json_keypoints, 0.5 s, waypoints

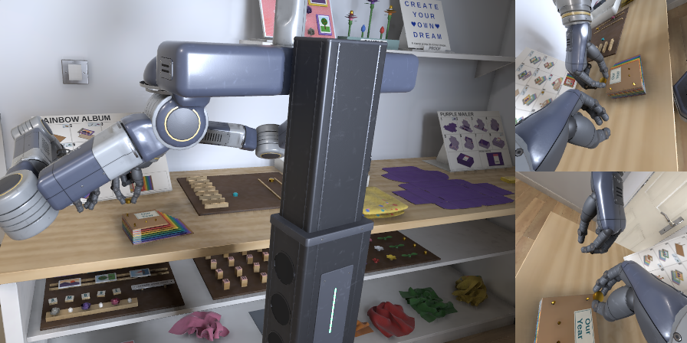R 459 198 101, 0 0 -100, 55 83 0, 12, tips 15 33 124, 24 59 126, 6 61 125, -10 43 56, -22 41 51. L 437 319 107, 0 0 -100, -48 88 0, 10, tips 15 -34 125, 23 -59 125, 6 -59 125, -10 -40 66, -22 -40 59. Base. Camera -657 515 556, 79 -53 -30, -54 -84 6
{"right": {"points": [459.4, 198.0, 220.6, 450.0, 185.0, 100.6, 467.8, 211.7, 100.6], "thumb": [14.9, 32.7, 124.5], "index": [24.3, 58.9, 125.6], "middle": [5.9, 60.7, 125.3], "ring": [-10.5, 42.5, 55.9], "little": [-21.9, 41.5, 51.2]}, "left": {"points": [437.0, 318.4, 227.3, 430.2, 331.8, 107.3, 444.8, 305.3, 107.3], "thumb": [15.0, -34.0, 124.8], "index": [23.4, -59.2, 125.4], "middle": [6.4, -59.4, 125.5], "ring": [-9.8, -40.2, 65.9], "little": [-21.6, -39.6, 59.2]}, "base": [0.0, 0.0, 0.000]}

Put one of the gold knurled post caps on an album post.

{"right": {"points": [458.3, 200.8, 208.5, 452.2, 192.3, 88.6, 463.3, 209.3, 88.5], "thumb": [16.1, 45.5, 120.8], "index": [22.3, 51.9, 122.6], "middle": [5.8, 54.8, 123.1], "ring": [-10.7, 42.8, 55.4], "little": [-21.4, 41.4, 51.2]}, "left": {"points": [437.1, 318.2, 227.5, 430.3, 331.6, 107.5, 444.9, 305.1, 107.5], "thumb": [14.7, -34.4, 124.3], "index": [23.5, -58.9, 125.5], "middle": [6.3, -59.1, 125.5], "ring": [-9.9, -40.3, 65.3], "little": [-21.7, -39.7, 58.7]}}
